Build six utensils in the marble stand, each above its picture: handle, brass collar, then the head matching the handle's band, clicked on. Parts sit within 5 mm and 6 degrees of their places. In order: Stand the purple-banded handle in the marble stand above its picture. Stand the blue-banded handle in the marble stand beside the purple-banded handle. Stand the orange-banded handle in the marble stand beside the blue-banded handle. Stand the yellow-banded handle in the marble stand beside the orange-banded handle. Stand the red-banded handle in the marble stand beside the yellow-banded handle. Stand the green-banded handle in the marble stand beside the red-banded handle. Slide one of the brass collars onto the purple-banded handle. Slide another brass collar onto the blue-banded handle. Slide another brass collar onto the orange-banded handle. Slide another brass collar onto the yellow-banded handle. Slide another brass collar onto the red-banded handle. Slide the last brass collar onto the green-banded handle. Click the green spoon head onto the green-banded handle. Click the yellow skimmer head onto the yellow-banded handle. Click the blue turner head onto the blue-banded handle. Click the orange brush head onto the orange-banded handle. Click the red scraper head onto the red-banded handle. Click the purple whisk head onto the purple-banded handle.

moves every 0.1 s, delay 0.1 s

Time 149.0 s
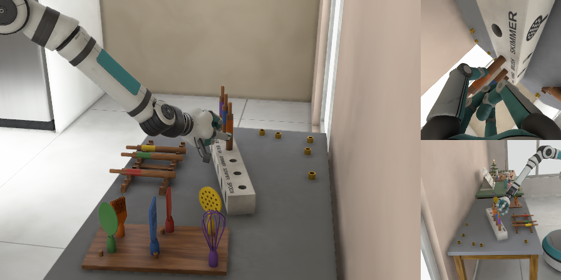C524 R506639576561543566428495570037t500478647i480507592m517523647r483523647l513507623e395544516

R485500505489488496500
R487500505488487495500
R488500505488487496500
R488501505487487496500
R488500505487487495500
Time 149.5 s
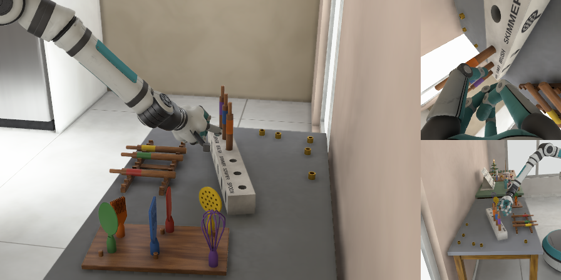C524 R499640578550553568415514551037t500478647i480507592m517523647r483523647l513507623e393539516

R488500504488487496500
R488500504488487496500
R489501505488487496500
R489500506488486496500
R488500506487486495500
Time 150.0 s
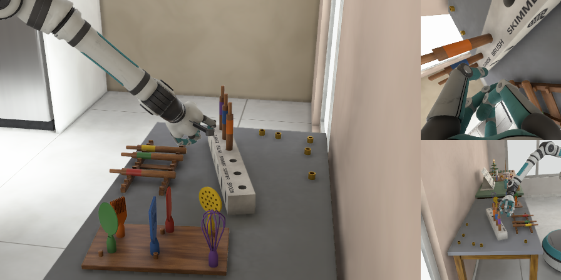C524 R493642581538565565408531523037t500478647i480507592m517523647r483523647l513507623e392537518

R488501505487487495500
R488501505488487496500
R488500506488487496500
R488500506488487496500
R488501506488487496500
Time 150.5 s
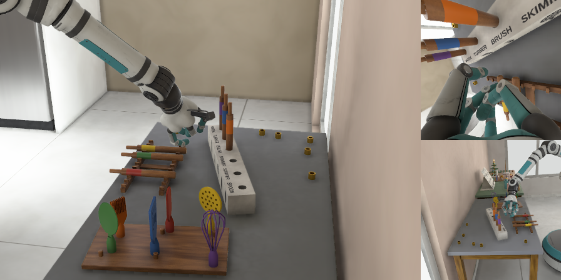C524 R486643584529577557409541490037t500478647i480507592m517523647r483523647l513507623e390535521

R488501506487487495500
R488501505487487495500
R488501505488487496500
R489501506488487496500
R488501506488487495500
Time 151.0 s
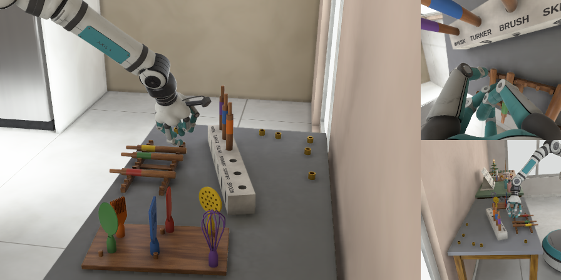C524 R480645587523587544420543458037t500478647i480507592m517523647r483523647l513507623e387533526

R487501506487487495500
R488501506487487496500
R488501506488488496500
R488502506488488496500
R488501506488487495500
